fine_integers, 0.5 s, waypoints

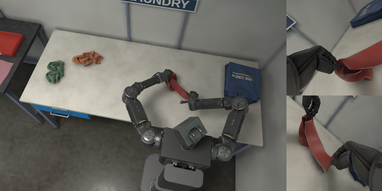R 523 -38 968, 21 -1 -98, 97 -7 21, 0, tips 10 37 102, 14 49 105, 4 50 105, -11 43 102, -23 45 92. L 671 143 969, 23 -12 -96, -85 45 -26, 0, tips 16 -36 103, 16 -49 106, 3 -46 105, -10 -42 101, -23 -43 92. Base. Camera -287 199 2467, 45 7 -89, 20 -98 2
52329,-3752,96814,21845,20261,2176,0,1003,3716,10216,1414,4926,10520,368,4953,10523,-1072,4322,10227,-2303,4466,9157,67058,14298,96855,-15373,25556,-3387,0,1606,-3558,10314,1630,-4946,10552,338,-4630,10497,-1017,-4198,10055,-2346,-4332,9158,0,0,0

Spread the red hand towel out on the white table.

45588,1766,88619,21619,20056,2497,0,1628,5875,9101,1665,3326,9816,378,4154,10171,-1072,4317,10229,-2299,4462,9158,60245,19795,88666,-15134,25754,-3425,0,1573,-5383,9429,1647,-3593,10035,385,-4099,10298,-1018,-4232,10101,-2343,-4329,9159,3,7,-1
